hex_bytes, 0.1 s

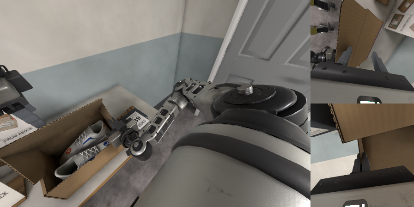R -195 380 284, -72 17 67, -68 -1 -73, 2. L -327 215 179, -10 99 10, -79 -14 60, 59. Base. Head -48 44. Camera 551, 0 69 72, 100 0 0

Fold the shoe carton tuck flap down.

800800800800800800FFF7877F27FC83E803866773800800800800800
